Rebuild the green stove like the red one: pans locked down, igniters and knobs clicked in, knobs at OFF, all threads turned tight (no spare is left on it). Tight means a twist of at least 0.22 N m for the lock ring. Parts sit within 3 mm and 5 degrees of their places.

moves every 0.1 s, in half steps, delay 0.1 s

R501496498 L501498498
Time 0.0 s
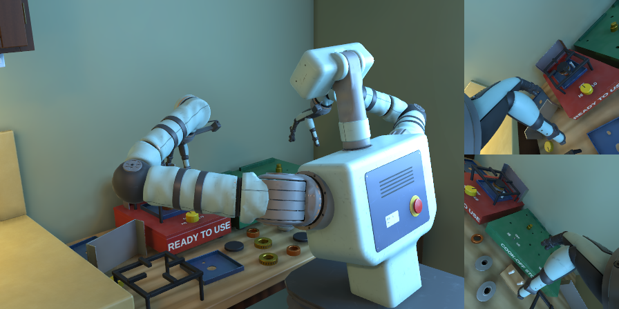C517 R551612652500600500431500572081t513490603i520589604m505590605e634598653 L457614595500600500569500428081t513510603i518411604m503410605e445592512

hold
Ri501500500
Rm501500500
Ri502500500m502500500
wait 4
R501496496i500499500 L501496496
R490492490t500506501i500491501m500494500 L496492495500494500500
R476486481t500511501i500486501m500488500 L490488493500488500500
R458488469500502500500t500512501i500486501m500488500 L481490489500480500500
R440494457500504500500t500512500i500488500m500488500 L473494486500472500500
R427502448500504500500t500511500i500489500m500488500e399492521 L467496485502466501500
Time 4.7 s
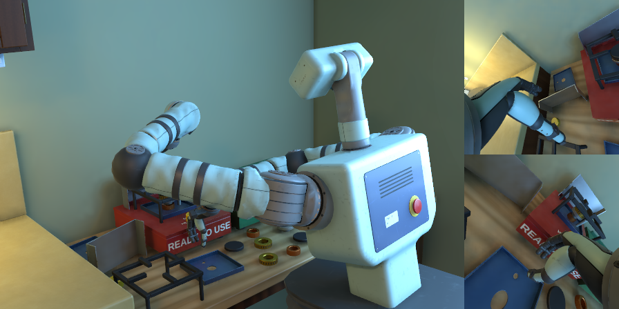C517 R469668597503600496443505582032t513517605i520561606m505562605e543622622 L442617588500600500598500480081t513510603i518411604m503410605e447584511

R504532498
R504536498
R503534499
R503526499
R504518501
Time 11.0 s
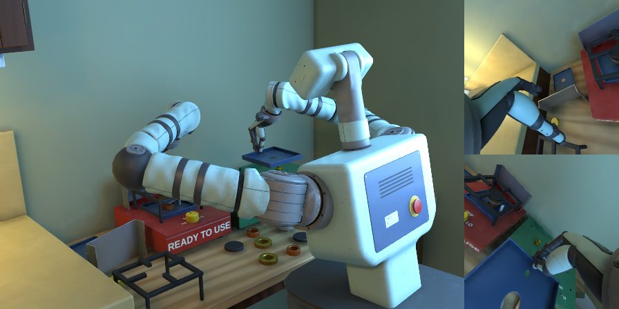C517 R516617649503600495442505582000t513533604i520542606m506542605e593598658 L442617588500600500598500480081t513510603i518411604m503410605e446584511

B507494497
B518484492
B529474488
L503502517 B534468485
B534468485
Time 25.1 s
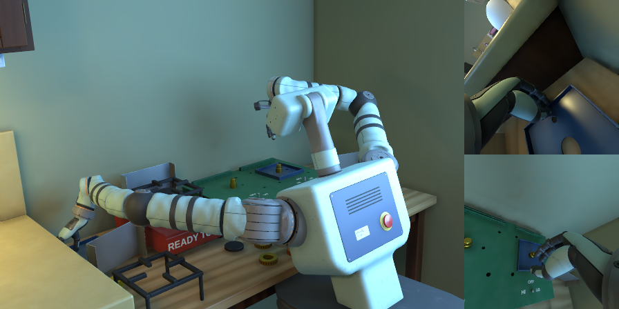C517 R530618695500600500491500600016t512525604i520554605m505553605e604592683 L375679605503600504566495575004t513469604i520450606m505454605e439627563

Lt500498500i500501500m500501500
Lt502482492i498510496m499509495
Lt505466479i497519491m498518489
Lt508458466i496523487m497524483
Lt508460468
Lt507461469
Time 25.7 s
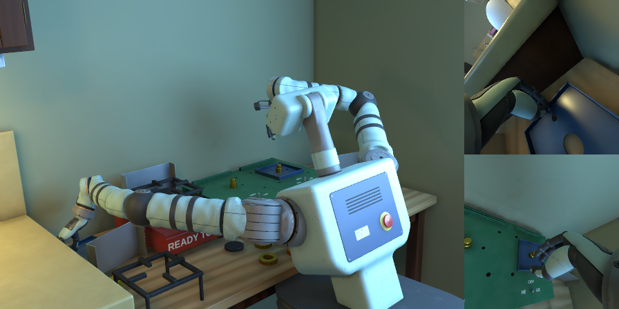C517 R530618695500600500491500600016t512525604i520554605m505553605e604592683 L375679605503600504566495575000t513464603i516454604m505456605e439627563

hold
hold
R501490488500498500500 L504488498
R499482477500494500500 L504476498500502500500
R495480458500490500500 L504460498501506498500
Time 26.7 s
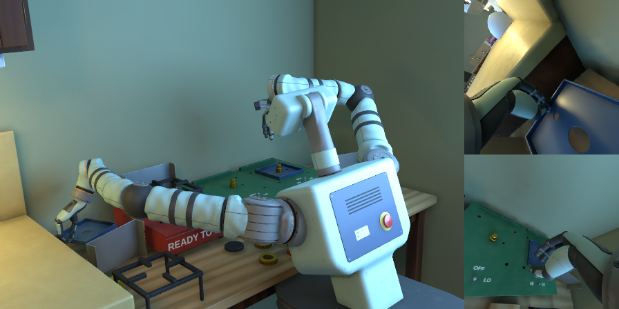C517 R526614678500600501478500598016t512525604i520554605m505553605e600585679 L376663605504600504572495569000t516464603i519454604m505457604e438619559

R488498429499486502500e472486488 L547406491501522498500t503462470
R490502440497488501500 L556410489501524498500
R493504457497490501500 L564416488500526500500
R498504474500494500500 L571424488500526500500
R501502488 L581430487499526497500
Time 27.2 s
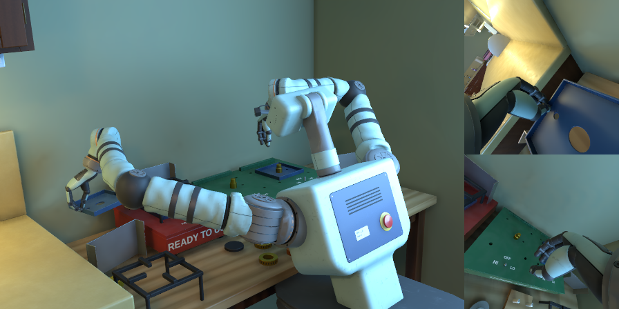C517 R522615660500600500466500594016t512525604i520554605m505553605e594581676 L389639602504600503586495551000t515464603i519454604m505457604e439607545

L587436486499528497500
L589444486501528498500
L592452485499528497500t502462470e517468461
L595458485499528497500e519466465
L597464486499528497500e519470469
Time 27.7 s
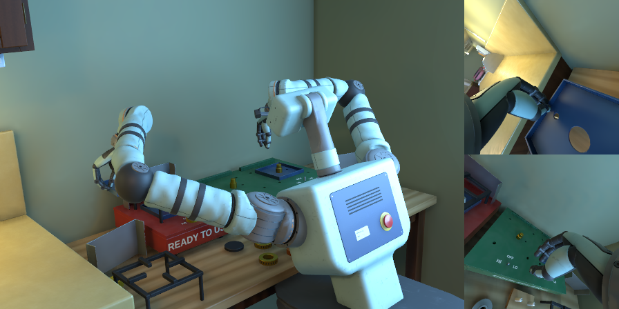C517 R521615659500600500465500594016t512525604i520554605m505553605e593581675 L412623598504600502596496527000t515464603i519454604m505457604e442598532

L588476488499526497500e518474474
R503498499 L574486490499522497500e514482480
L555496494499516497500e507492490
L537504496499510497500t501462471i496522487
R503498499 L518502498
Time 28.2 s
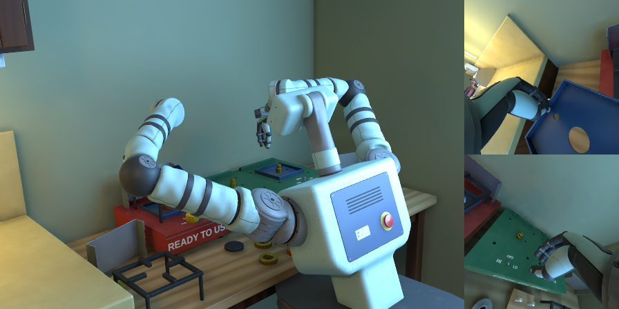C517 R521615658500600500465500594016t512525604i520554605m505553605e593580675 L432619595504600501600496505000t515464603i519454604m505457604e447593523

hold
hold
Li495521488m498521485
hold
hold
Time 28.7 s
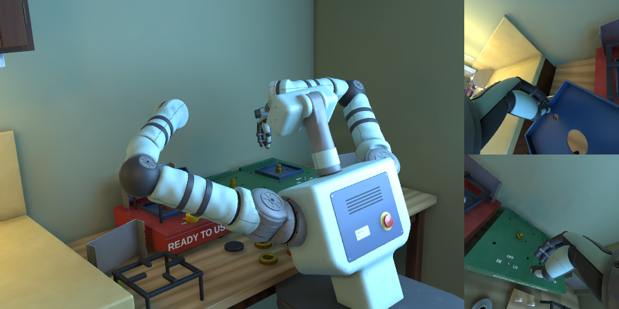C517 R521615659500600500465500594016t512525604i520554605m505553605e593581675 L434619595505600500600495503000t514464603i520454604m505457605e447593523

L503496499
hold
L503496499
hold
L503496499
B500497500
B500487500
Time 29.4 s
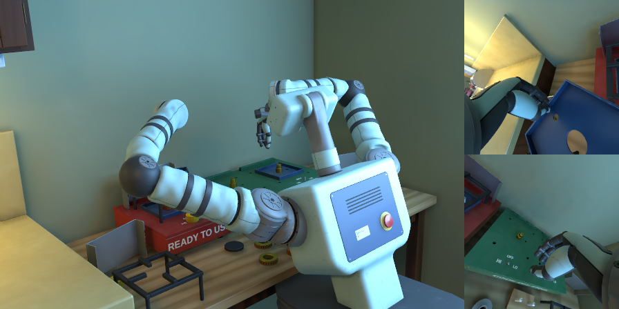C517 R521615659500600500465500594016t512525604i520554605m505553605e593581675 L434620595505600500600495503000t514464603i520454604m505457605e447593523

B500473500
B500460499
Lt500462471 B499451499
B499444499
B499441499
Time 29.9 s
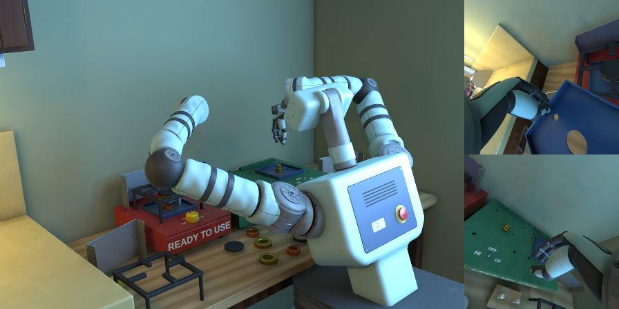C517 R537615672500600500466500594016t512525604i520554605m505553605e607581686 L450619608505600500600495503000t514464603i520454604m505457605e460592534

B499442499
B499446499
B500454499
B500464499
B499477499
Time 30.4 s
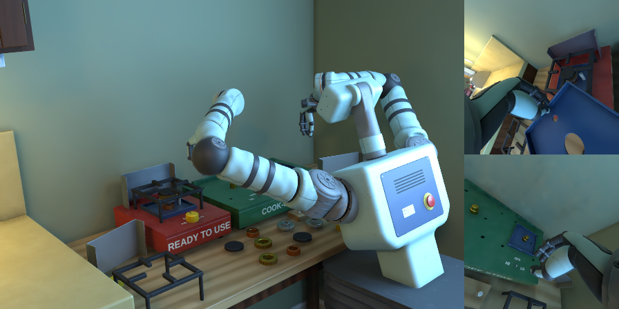C517 R561615691500600500466500594016t512525604i520554605m505553605e630581705 L473619627505600500600495503000t513464603i520455604m505456605e483593553

hold
hold
hold
hold
hold
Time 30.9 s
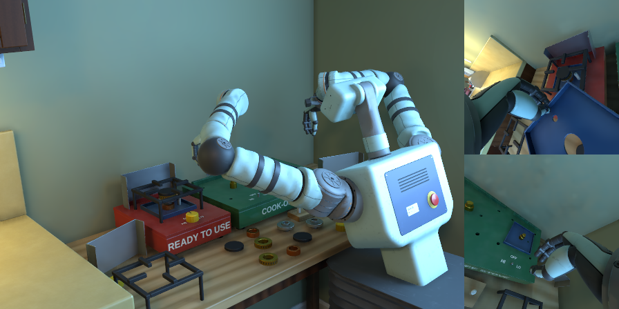C517 R562615691501600501466500594016t512525604i520554605m505553605e634580709 L475620628506600501600494502000t513464603i520455604m505456605e487593557

hold
hold
hold
hold
hold
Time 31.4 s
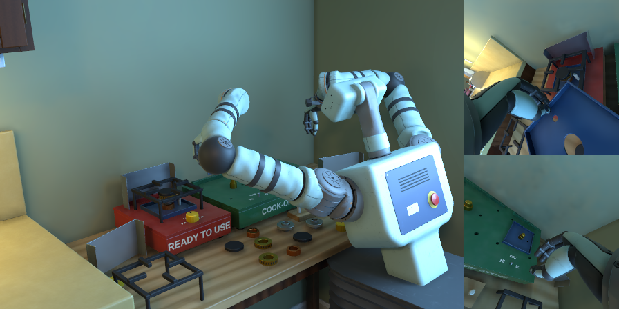C517 R563615692500600500466500594016t512525604i520554605m505553605e635581709 L475619629505600500600495502000t513464603i520455604m505456605e487593557

L503490502500504500500
L504486508500508500500
L504484515500512500500
L503484524500518500500
L505484542500530500500
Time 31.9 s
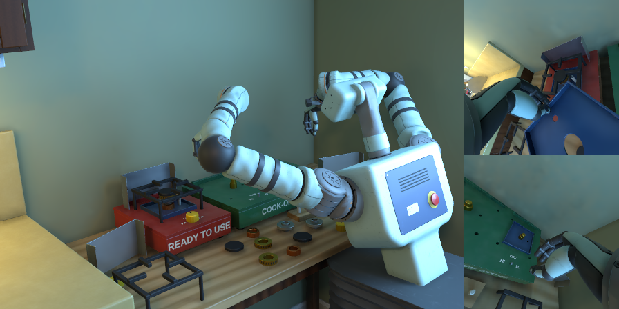C517 R563615692500600500466500594016t512525604i520554605m505553605e634581709 L476617632505600500600495495000t513464603i520455604m505456605e487592558

L506484562500542500500
L511488580500554500500
L516492593503562499500
L520498598503566499500
L524502596502568501500
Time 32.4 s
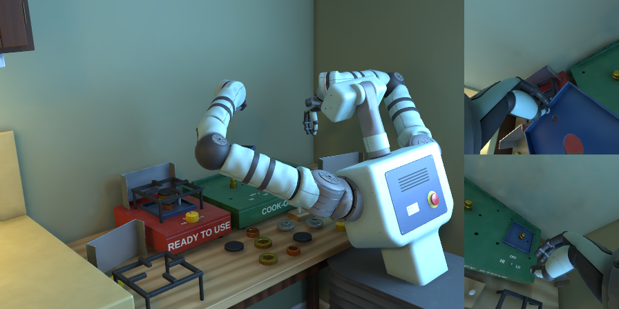C517 R563615692500600500466500594016t512525604i520554605m505553605e634581709 L478615652505600497586494450000t513465603i520455604m505456605e485594570

L529506592502570501500
L533508590501570498500
L536512585501568498500t502462472i495520488m497522483
L539516582503568499500
L542520577503568499500
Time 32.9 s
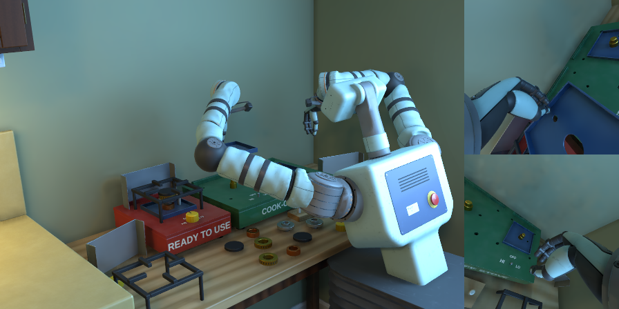C517 R563615692500600500466500594016t512525604i520554605m505553605e635580709 L486619677502600494538494408000t513465603i520455604m505456605e483601589

L543522573502568501500
L543526565502568501500
L544530559500568500500
L543536551500568500500
L541542543500568500500
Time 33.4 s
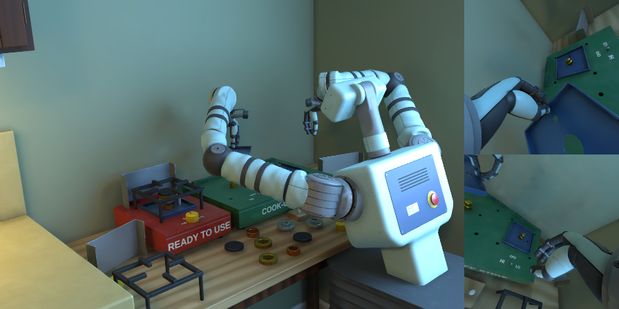C517 R563615692500600500466500594016t512525604i520554605m505553605e635580709 L497627696499600494473494404000t513465603i519455604m506456605e487611609

L539552531500568500500
L536558522502564501500
L529556510502554501500
L522548500500542500500
L513532495500528500500
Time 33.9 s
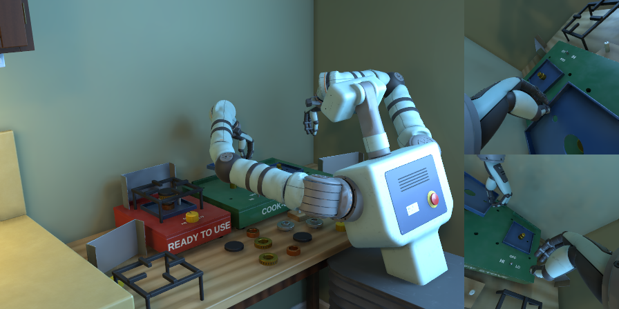C517 R563615692500600500466500594016t512525604i520554605m505553605e635580708 L506642703496600496425495434000t513465603i519456604m506456605e494622623

L507518493499516502500
L505506493
L503498495500502500500
hold
hold
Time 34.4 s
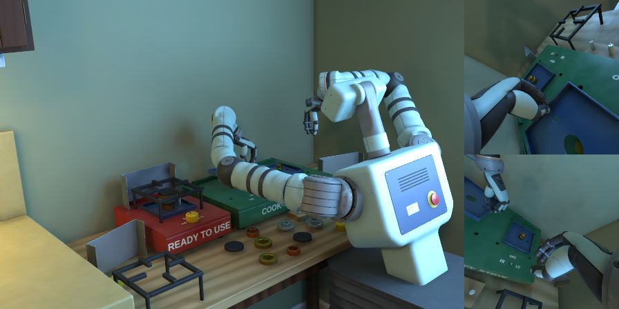C517 R563615692500600500466500594016t512525604i520554605m505553605e635580708 L507646703496600497418495443000t513465603i519456604m506456605e495625625

L501496498
hold
L501500496502498501500
L497508493504494501500
L495512494504494498500
L496510495
L501508496
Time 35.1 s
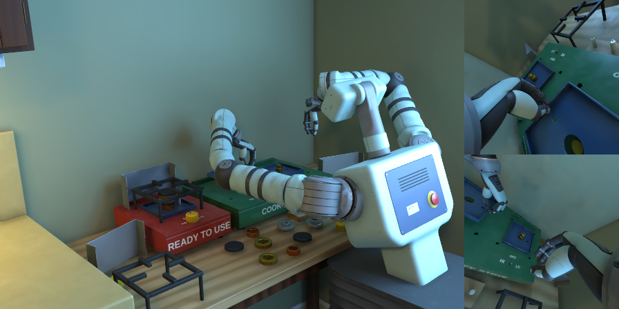C517 R563615692500600500466500594016t512525604i520554605m505553605e635580709 L507649702497600499420497441000t513465603i519456604m506456605e493628623

L502508497
L501510498
L501514498
L502518497
L502518497
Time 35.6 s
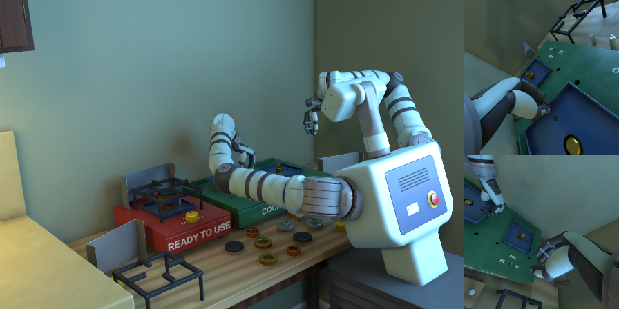C517 R563615692500600500466500594016t512525604i520554605m505553605e635580709 L506653702497600499420497441000t513465603i519456604m506456605e493630622

L502518497
L504518498
L501514498
L501508498
L502504497
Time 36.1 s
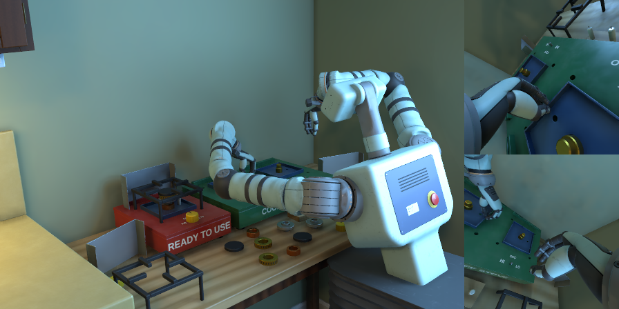C517 R563615692500600500466500594016t512525604i520554605m505553605e635580709 L506659702497600499420497441000t513465603i519456604m506456605e492634621

hold
L501500498
hold
hold
L501498498t499478489i498510495m498512493
L501496498t501500500i500501500m500501500
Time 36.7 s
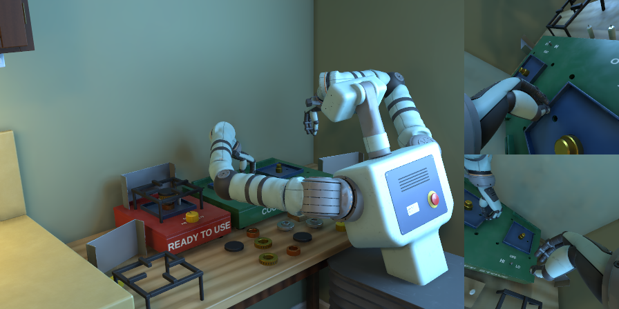C517 R563615692500600500466500594016t512525604i520554605m505553605e635580709 L507659702497600499420497441000t513465603i519456604m505457605e492635621

Lt500501500i500499500m500499500
L502494497t499501500i500498500m499498500
L501482496t499500499i500498499m500498499
L501464496500498500500t499501499i500497500m500497500
L502444497503486499500t499507500i500492501m499492500
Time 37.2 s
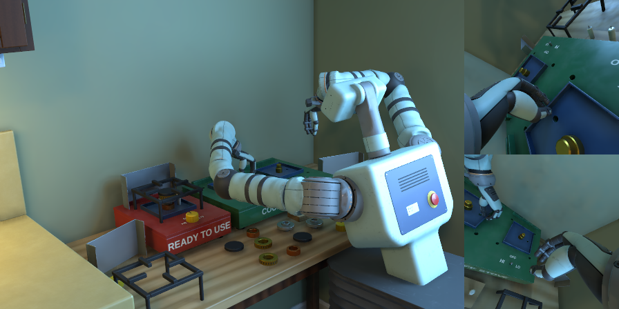C517 R563615692500600500466500594016t512525604i520554605m505553605e635580709 L506658702497600499420497441002t513468604i520453604m506454605e492634621

L503432492503470499500
L501420481500456500500t500505501i500496501
L499416473501444498500
L500420464501438498500
L499428456501438498500
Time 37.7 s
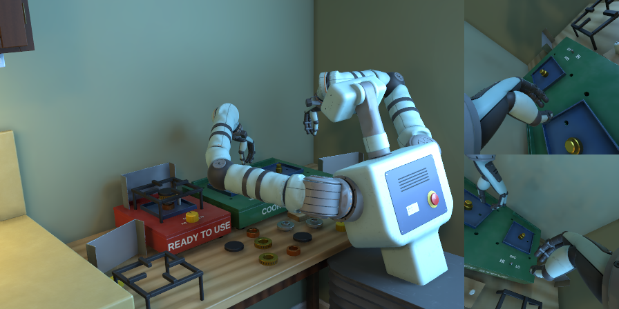C517 R563615692500600500466500594016t512525604i520554605m505553605e635580709 L506639699497600499443498418015t513475604i520446605m505446605e488623615

L499436448501436498500
L499444444501434498500
L499452441501434498500
L499458441501434498500
L498464438501434498500
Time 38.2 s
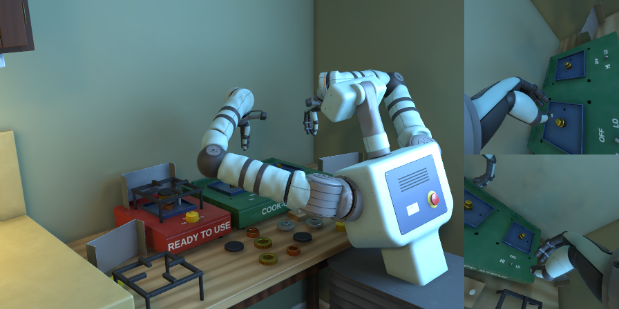C517 R563615692500600500466500594016t512525604i520554605m505553605e635580709 L505623685499600500502500400015t513475604i520447605m505446605e483608598

L498468436501434498500
L499476434500436500500
L501484438498438499500
L501492450498448499500
L500498461500460500500
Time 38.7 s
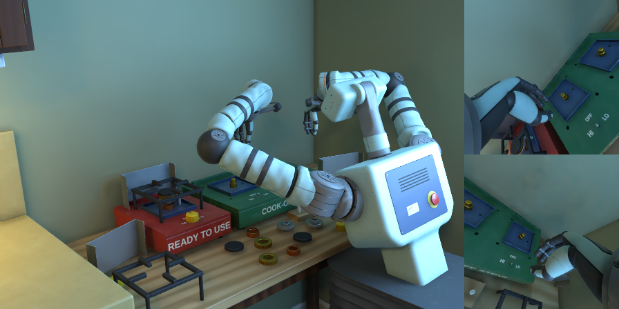C517 R563615692500600500466500594016t512525604i520554605m505553605e635580709 L504616667499600501560501420015t513475604i520447605m505446605e485594585

L500504476500474500500
L501506488500486500500
L503502495498494499500
hold
hold
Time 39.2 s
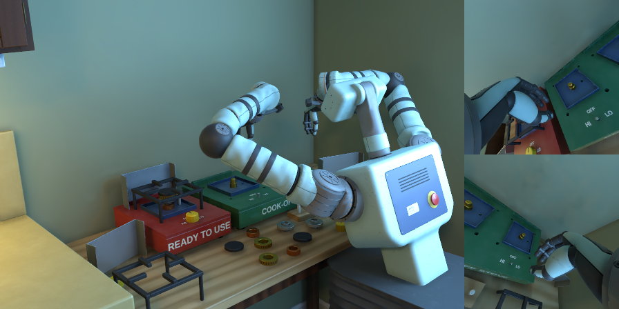C517 R563615692500600500466500594016t512525604i520554605m505553605e634581709 L504618662500600501576501435015t513475604i520447605m505446605e487590582

L501498498
R501498498 L501500498
R501500498e497500505 Le501494503
Re497496505
Re498492503 L503498499e503486499
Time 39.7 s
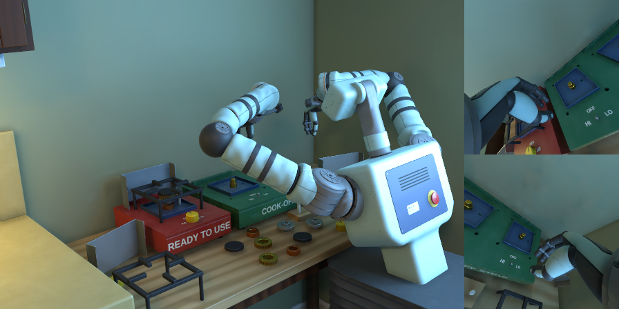C517 R563615692500600500466500594016t512525604i520554605m505553605e634580709 L504618662500600500576500435015t513475604i520447605m505446605e487589581

R503502499e497494505 Le502486501
Re498490506 Le501482498
Re498486503 Le501478498
Re498486503 Le503476499
Re499486502 Le503476499
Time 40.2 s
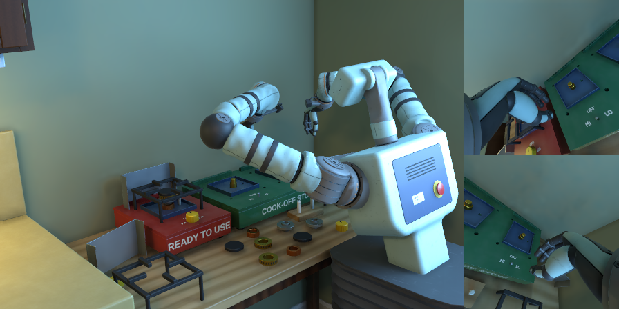C517 R563616692500600501466500594016t512525604i520554605m505553605e635576709 L504618662500600500576500435015t513475604i520447605m505446605e488583580

Re499486502 Le503476499
Re499486502 Le503476499
Re500484500 Le506474499
R501498498e500488500 Le504478501
Re498490499 Le503482502
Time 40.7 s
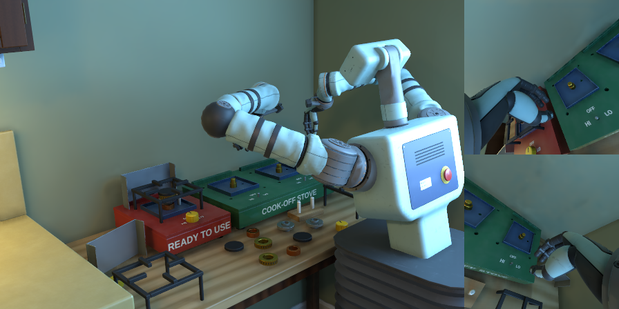C517 R563616692500600500466500594016t512525604i520554605m505553605e635570709 L504618662500600500576500435015t513475604i520447605m505446605e489575579

Re500490500 L501496498e504482501
R503496499e500490500 Le504482501
Re501488498 L504496498e503480502
Re499490497 Le505480503
R502498497e498496499 Le503488502
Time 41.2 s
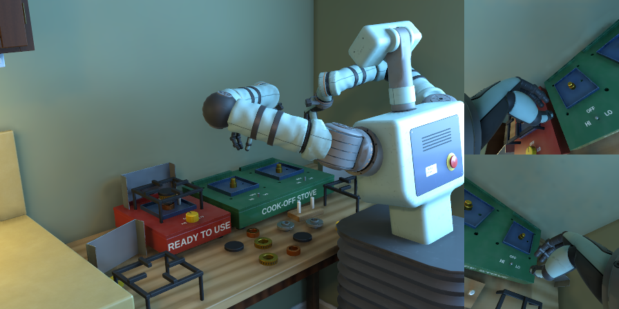C517 R563615692500600500466500594016t512525604i520554605m505553605e635566708 L504618662500600500576500435015t513475604i520447605m505446605e490569578

Re500498500 L501496498e502494504
R500496500 Le502496504
hold
R504496498
hold
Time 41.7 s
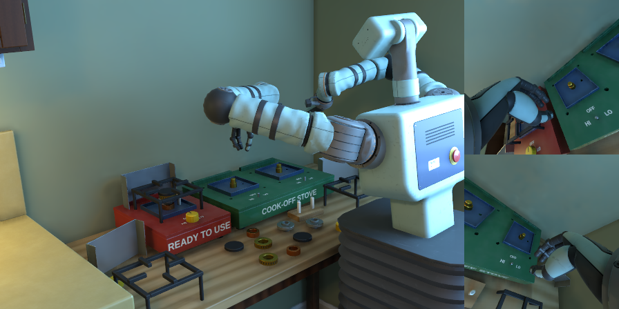C517 R563616692500600500466500594016t512525604i520554605m505553605e635564707 L504618662500600500576500435015t513475604i520447605m505446605e491567578

L503494499
hold
Lt500501500i500499500m500499500
L503494495502502501500t500507500i500493500m500494500
L504490491502508501500t500512500i500488500m500488500
L506492480500516500500t500517500i500484500m500484500
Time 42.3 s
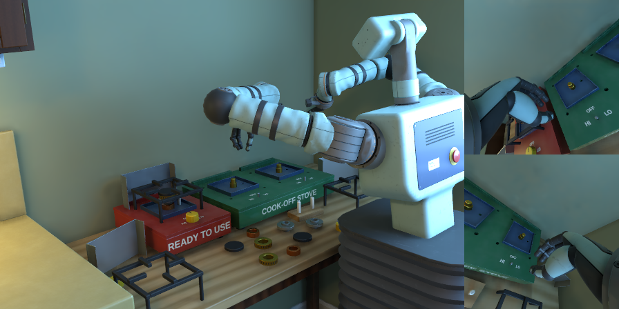C517 R563615692500600500466500594016t512525604i520554605m505553605e636564707 L504618661500600501575501434022t513478604i520443605m505443605e491567577

L507500468500526500500t500518500i500482500m500482500
L508514457502538501500t500516500i500485500m500485500
L511530445502550501500i500490500
L512542440500556500500
L512552443500558500500
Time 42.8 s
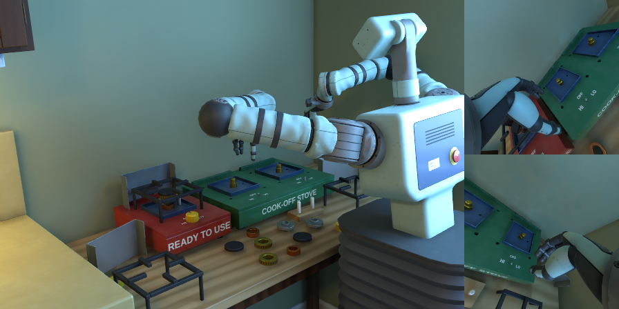C517 R563615692500600500466500594016t512525604i520554605m505553605e636564708 L506622650499600502548502412066t513500605i520421605m505421605e488571563

L510562449502556501500
L510568456502554501500
L509574465500550500500
L507576471500548500500
L506578477501544498500
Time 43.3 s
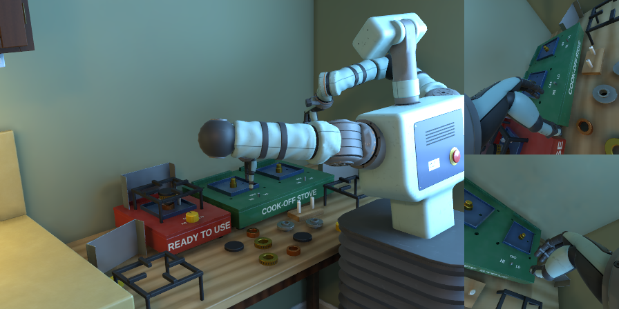C517 R563615692500600500466500594016t512525604i520554605m505553605e636564708 L508642638500600503499503400068t513501604i520420605m505421605e489579545

L503578485501540498500
L502576489502534501500
L503572495501526503500e493534524
L504556498500516500500
L503536499
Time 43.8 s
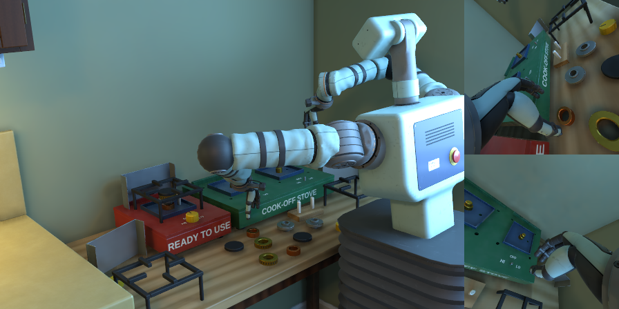C517 R563615692500600500466500594016t512525604i520554605m505553605e636564708 L508663635501600504467504406068t513501604i520420605m505421605e488588546

L503518499
hold
hold
L503496499
Li500501500m500501500
L503506499499500502500t500495500i500505500m500505500
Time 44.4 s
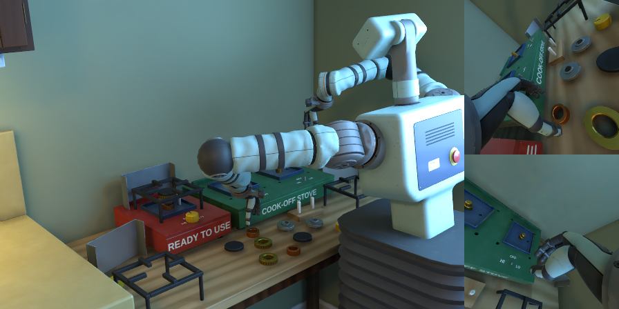C517 R563615692500600500466500594016t512525604i520554605m505553605e636564708 L509668635502600504466504406068t513501604i520420605m505421605e487591548

L502522501
L502534501t500495500i500505500m500505500
L503538499t500495500i500505500m500505500
L503534499t500495500i500505500m500505500
L504524498t500495500i500505500m500505500
